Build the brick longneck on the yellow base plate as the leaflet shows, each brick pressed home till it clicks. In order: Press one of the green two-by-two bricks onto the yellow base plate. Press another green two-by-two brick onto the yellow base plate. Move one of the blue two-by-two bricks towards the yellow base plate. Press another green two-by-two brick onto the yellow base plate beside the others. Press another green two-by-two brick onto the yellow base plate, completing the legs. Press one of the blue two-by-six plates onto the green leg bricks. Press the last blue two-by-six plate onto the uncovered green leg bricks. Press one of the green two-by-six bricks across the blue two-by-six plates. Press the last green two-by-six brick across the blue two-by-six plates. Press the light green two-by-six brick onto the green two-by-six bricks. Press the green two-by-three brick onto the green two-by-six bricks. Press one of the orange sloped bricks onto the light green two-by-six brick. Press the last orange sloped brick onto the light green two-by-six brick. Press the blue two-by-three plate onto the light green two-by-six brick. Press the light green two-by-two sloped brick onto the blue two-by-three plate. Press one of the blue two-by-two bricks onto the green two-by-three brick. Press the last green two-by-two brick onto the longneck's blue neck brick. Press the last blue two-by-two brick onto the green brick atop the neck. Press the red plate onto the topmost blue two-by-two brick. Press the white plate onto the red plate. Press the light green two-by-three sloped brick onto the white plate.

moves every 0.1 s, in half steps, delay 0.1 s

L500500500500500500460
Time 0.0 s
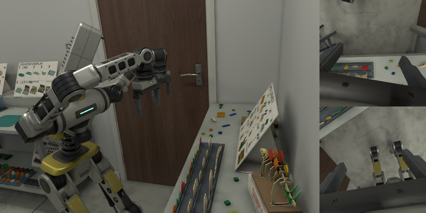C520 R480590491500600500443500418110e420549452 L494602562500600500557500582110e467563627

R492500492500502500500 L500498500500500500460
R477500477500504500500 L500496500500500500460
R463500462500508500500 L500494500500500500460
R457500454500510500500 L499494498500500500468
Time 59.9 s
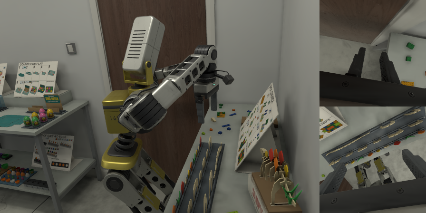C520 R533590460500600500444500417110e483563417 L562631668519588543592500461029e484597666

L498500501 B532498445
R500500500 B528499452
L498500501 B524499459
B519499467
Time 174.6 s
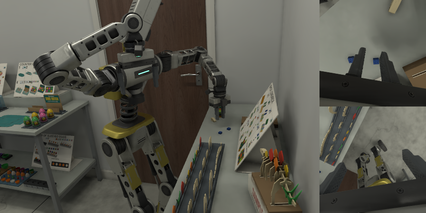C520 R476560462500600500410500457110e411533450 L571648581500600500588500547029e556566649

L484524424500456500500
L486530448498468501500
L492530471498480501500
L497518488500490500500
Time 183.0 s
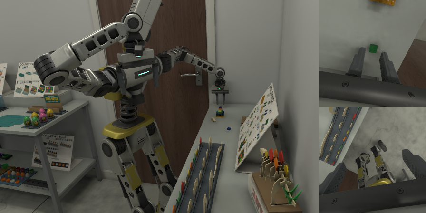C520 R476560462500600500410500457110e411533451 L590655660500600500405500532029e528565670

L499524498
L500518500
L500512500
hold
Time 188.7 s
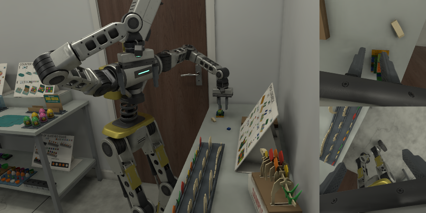C520 R476560462500600500410500457110e410532451 L583646610501600501412500548029e539563664

L495514389498532501500
L498516391500530500500
L498520399500526500500e567508426
L496526414500520500500
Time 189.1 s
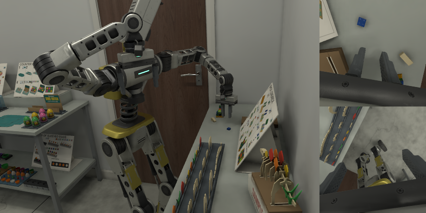C520 R476560462500600500410500457110e410532451 L582649587500600500426500567029e555566650

L497530441498514501500
L498532468498510501500
L500520485
hold
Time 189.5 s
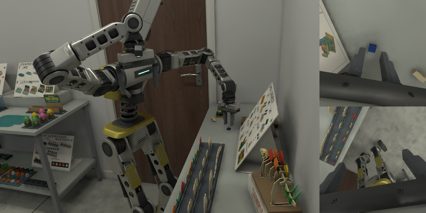C520 R476560462500600500410500457110e410532451 L581655576500600500433500574029e564568638

L500500500
hold
L500502500
L500512500
L500524500
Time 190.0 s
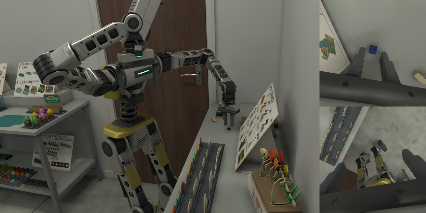C520 R476560462500600500410500457110e410532451 L581656575500600500433500574029e564568638

L501524502
L501518502
L500510500
hold
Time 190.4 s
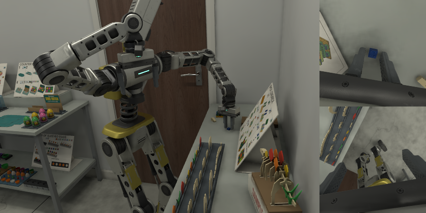C520 R476560462500600500410500457110e410532451 L582660576500600500432500574029e565570636

L500502500
L500502500502500499470
hold
hold
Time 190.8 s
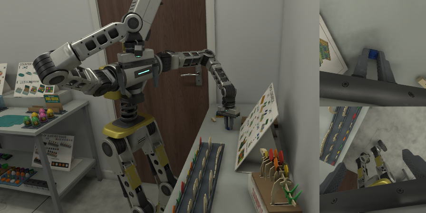C520 R476560462500600500410500457110e410532451 L581661575500600500433500574015e565570636

hold
L501496502
L501484510500498500500
L500470525498494501500
L502464553498488501500
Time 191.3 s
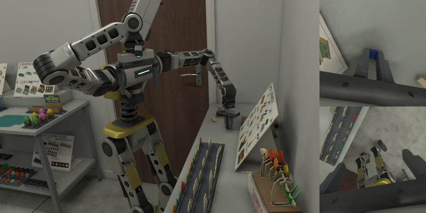C520 R476560462500600500410500457110e410532451 L582659576500600501432500573014e564569637

L503462582500482500500
L504462598500476500500
L503460605500472500500
L506458606502470501500
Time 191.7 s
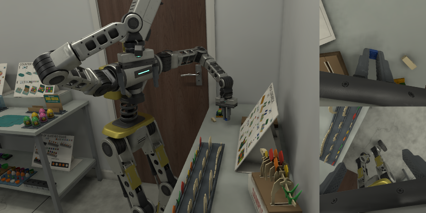C520 R476560462500600500410500457110e410532451 L582651592501600500423501564014e554566651

L504460607502470501500e420492559
L504464607500470500500e419496553
L504468607500470500500e423498543
L504478600500474500500e436500532
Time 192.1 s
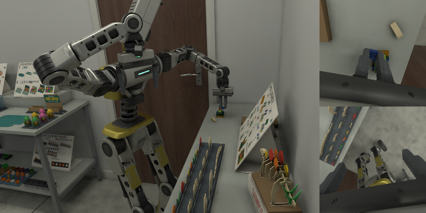C520 R476560462500600500409500457110e410533451 L583642615500600500411500546014e537564665

L505492588500480500500e450500522
L504510563502486499500
L502522539502492499500
L501518518502496499500
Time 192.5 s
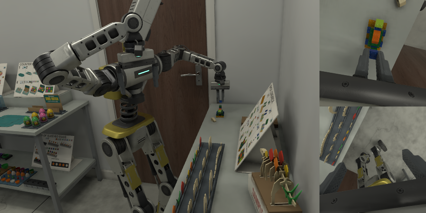C520 R476560462500600500410500457110e410532451 L584640633500600500405501531014e526563670

L499508504
L500502500
hold
hold
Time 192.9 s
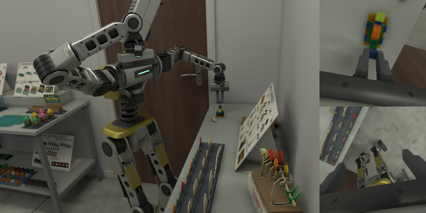C520 R476560462500600500410500457110e410532451 L584643636501600500404500529014e526563671

L500508500
L500514500
L500516500
L500512500
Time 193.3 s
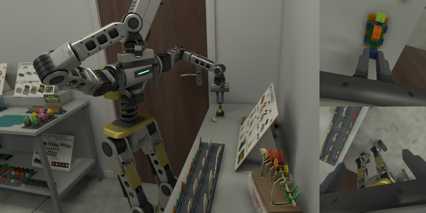C520 R476560462500600500410500457110e410532451 L584645636501600500404500529014e526563670

L500510500
L500510500
L500508500
hold
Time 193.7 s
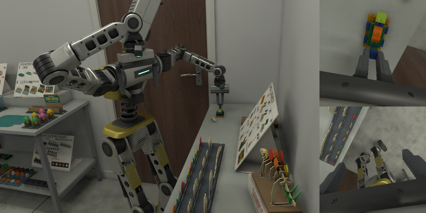C520 R476560462500600500410500457110e410532451 L584647636501600500404500529014e527563670

hold
L498510499501500502500
L496516499
L496518499
L496518499
hold
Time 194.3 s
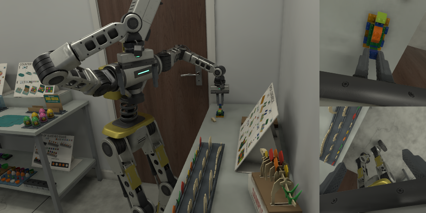C520 R476560462500600500410500457110e410532451 L584647636501600501404500529014e528563670

hold
L498510501
L500504500
L500502500
L500502500498500501510
L500502500498500501507
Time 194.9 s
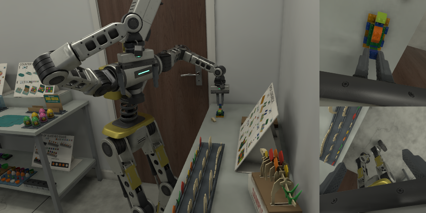C520 R476560462500600500409500457110e410532451 L584647636500600501404500529014e528563670

L500500500500500500500
hold
L501496498
L504480499500502500500
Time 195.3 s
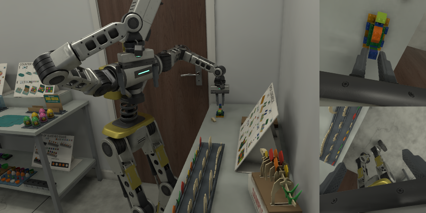C520 R476560462500600500410500457110e410532451 L584647636500600500404500529021e528563670

L511464495500504500508
L539466483500508500500
L569480471500512500500
L590498464500518500500
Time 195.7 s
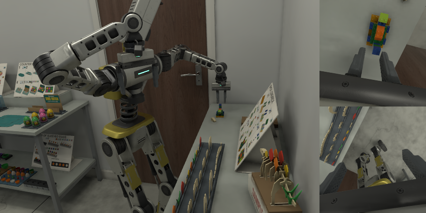C520 R476560462500600500410500457110e410532451 L588641634500600500405500532029e529563669

L597512462500522500500
L599520459500524500500
L599522459500524500500
L597526462499524498500
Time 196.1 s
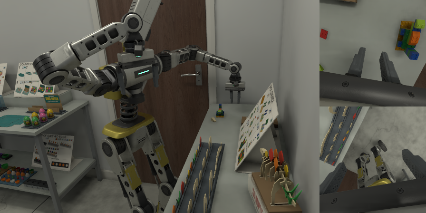C520 R476560462500600500410500457110e410532451 L605642627500600500410500544029e548564658

L593530463501522498500e573512410
L586532467501520498500e569518401
L575532472499516498500
L549536483500512500500
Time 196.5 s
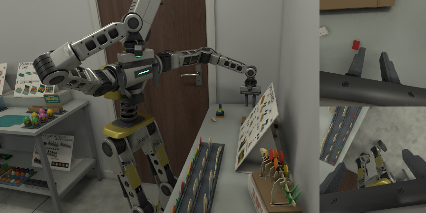C520 R476560462500600500410500457110e410532451 L625648618500600500419500559029e564567638

L528534490
L512522497501502498500
hold
hold
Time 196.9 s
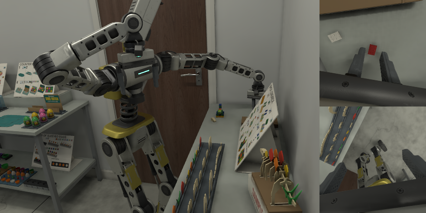C520 R476560462500600500410500457110e410532451 L635655614500600500423500564029e569573625

hold
L500516500
L500530500
L499530498
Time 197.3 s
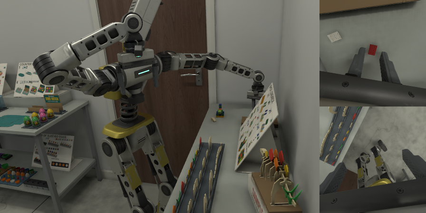C520 R476560462500600500410500457110e410532451 L635656615500600500423500564029e569574625

L500520500
L500512500
hold
hold
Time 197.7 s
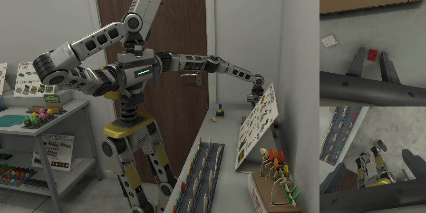C520 R476560462500600500410500457110e410532451 L635661615500600500423500564029e569577623

L500500500500500500470
hold
hold
hold
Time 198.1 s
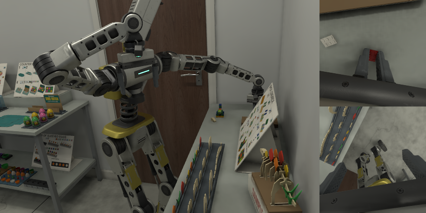C520 R476560462500600500410500457110e410532451 L635661615500600500423500564015e569577623

L498498501
L492484502
L482470509500496500500
L458464520500492500500
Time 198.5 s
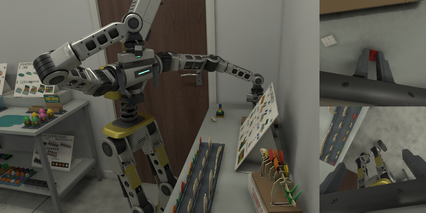C520 R476560462500600500410500457110e410532451 L634660615500600500424500564015e569576625

L433462526498488501500
L418458532499482502500
L410454536499478502500
L408454537501476502500
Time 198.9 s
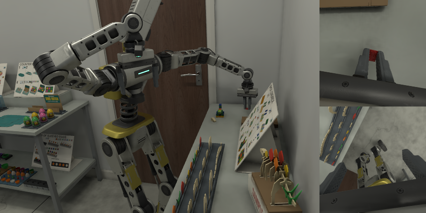C520 R476560462500600500410500457110e410532451 L619650621501600500417500555015e560567644

L408454537501476502500
L407456537501476502500e411494569
L407460537499478502500e407500562
L412472536499480502500e412502550
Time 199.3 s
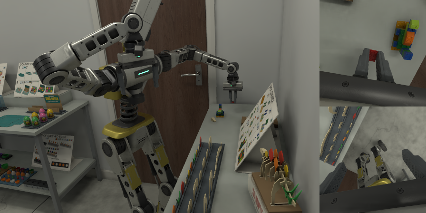C520 R476560462500600500409500457110e410532451 L600641629501600500408501540015e542564662

L422486533501484502500e424496539
L443506526501488502500e448498522
L467520515501492502500
L485520506
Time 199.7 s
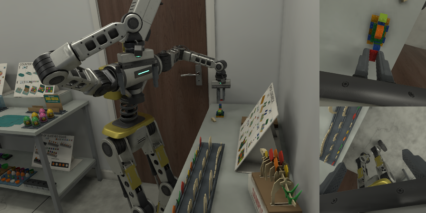C520 R476560462500600500409500457110e410532451 L585639635500600500405500530015e526564670

hold
L500504500
hold
L500500500
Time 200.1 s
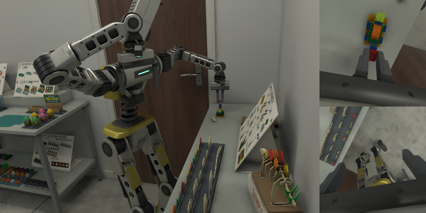C520 R476560462500600500410500457110e410532451 L584641635500600500404500529015e525564671

hold
L500500500
L501506502
L501512502
L501514502
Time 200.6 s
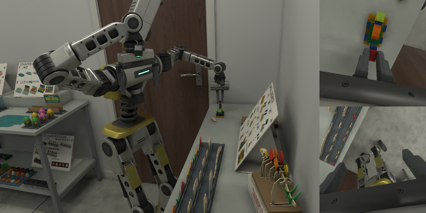C520 R476560462500600500410500457110e410532451 L584642636500600500404500529015e525564671

L500514500
L500512500
L500510500
L500506500
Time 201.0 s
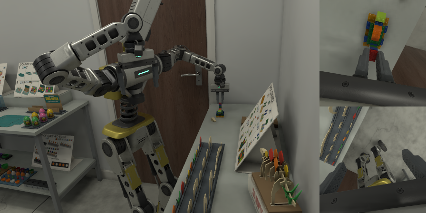C520 R476560462500600500410500457110e410532451 L584645636500600500404500529015e526564670

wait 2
L498510501
L496516499
L496518499501500502500
L496518499
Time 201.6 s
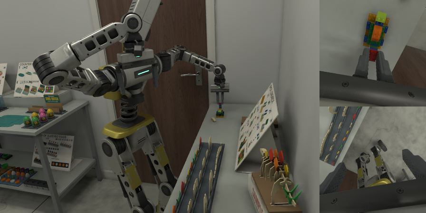C520 R476560462500600500410500457110e410532451 L584645636501600500404501529015e527564670

hold
hold
L498510501
L500504500498500501500
L500502500
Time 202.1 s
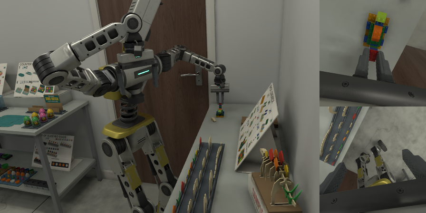C520 R476560462500600500409500457110e410532451 L584645636500600500404500529015e527564670

L500502500500500500510
L500502500500500500507
hold
hold
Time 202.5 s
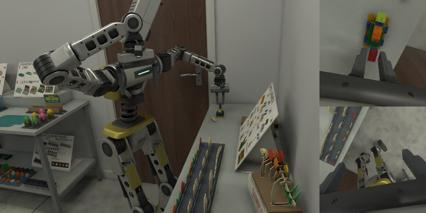C520 R476560462500600500409500457110e410532451 L584646636500600500404500529022e527564670

L499496498
L504482493500504500500
L512466484500510500507
L525452469500522500500
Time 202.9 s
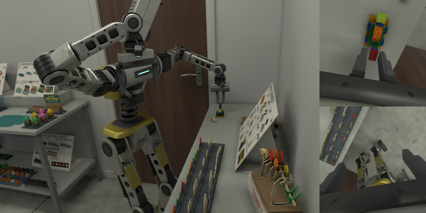C520 R476560462500600500410500457110e410532451 L585643635500600500405500531022e527563670

L537444451500536500500
L544436441501548502500
L546432438501556502500
L547428438500562500500
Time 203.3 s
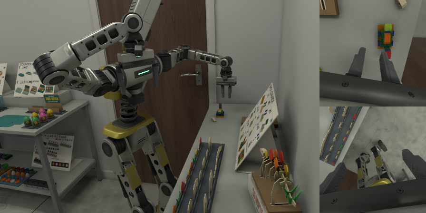C520 R476560462500600500410500457110e410532451 L593630624500600500418500557029e534563667

L547428438500564500500
L547430436500562500500
L549436435500560500500
L547448438500552500500
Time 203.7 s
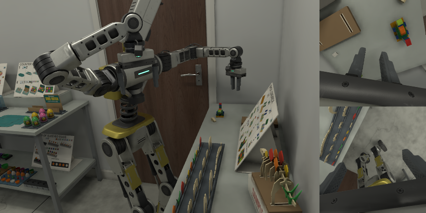C520 R476560462500600500410500457110e410532451 L603615610500600500452500588029e546563659

L543466443500540500500
L530494459499528498500
L518516474499518498500
L508518490
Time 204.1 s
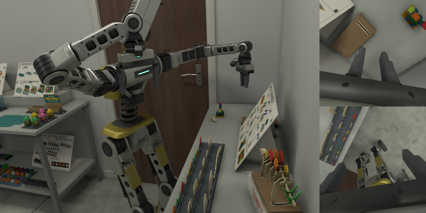C520 R476560462500600500410500457110e410532451 L610609600500600500477500597029e557562648

L503506497500502500500
hold
L500500500
B501500501
B509500508
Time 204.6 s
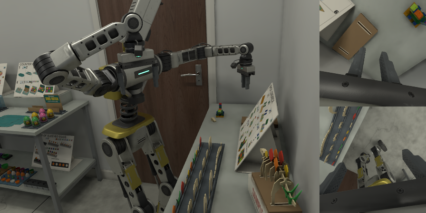C520 R476560462500600500410500457110e410532451 L611611599500600500480500598029e558563647

B523500521
B538501535
L504504499 B549502545
R506502498 B555503550
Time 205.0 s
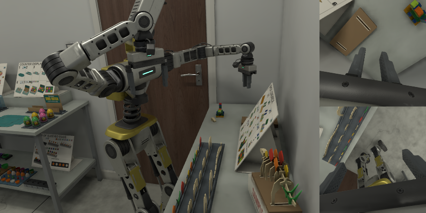C520 R484560460500600499411500454110e424532443 L614611602500600500476500597029e560563647

B555503551
L501500502 B549502546
B539501536
L498498501 B524500522
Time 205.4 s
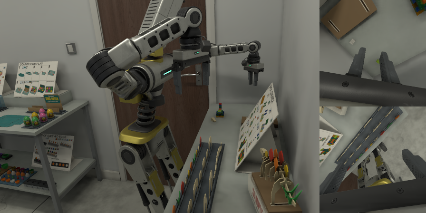C520 R524560451500600500420500440110e461532426 L628612613500600500461500592029e565563649

R494498502
L498498499
hold
hold
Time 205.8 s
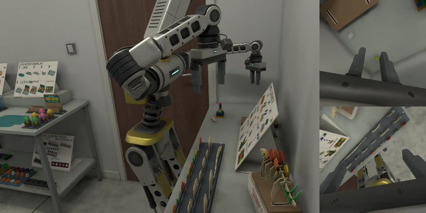C520 R532560450500600500422500437110e471532423 L630611615500600500457500590029e567563649

hold
hold
hold
R500502500 L500502500
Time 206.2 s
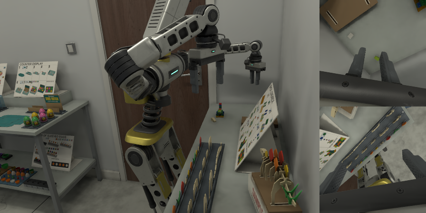C520 R532560450500600500422500437110e471532423 L630612615500600500457500590029e567563649

R500510500e500510500 L500510500e500510500
R500524500e500524500 L500524500e500524500
R500538500e500538500 L500538500e500536500
R500548500e499546498 L500548500e500542500
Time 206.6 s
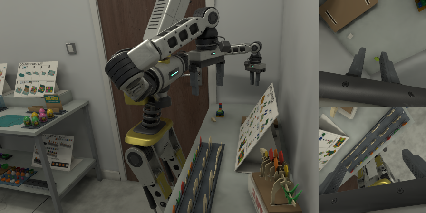C520 R532562450500600500422500437110e471535423 L630613615500600500457500590029e567565649

R500552500e499546498 L500552500e500544500
R500546500e499542498 L500546500e500542500
R500538500e500538500 L500538500e500538500
R500536500e501538502 L500536500e500538500
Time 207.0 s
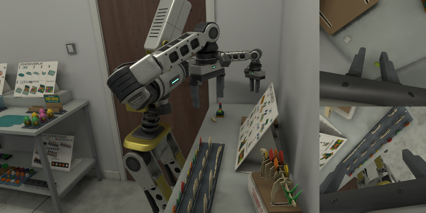C520 R532573450500600500422500437110e471544422 L630625615500600500457500590029e567574649

R500540500e501540502 L500540500e500542500
R500542500e500542500 L500542500e500544500
R500542500e500542500 L500542500e500542500
R500542500e500542500 L500542500e500542500
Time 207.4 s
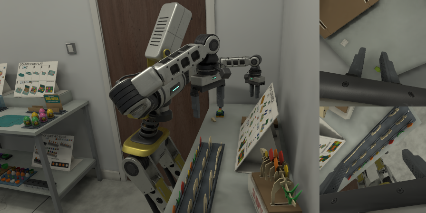C520 R532582450500600500422500437110e471553422 L630633615500600500457500590029e567583649

R500538500e500540500 L500538500e500542500
R500528500e502534501 L500528500e500538500
R500514500e502520501 L500514500e500524500
hold
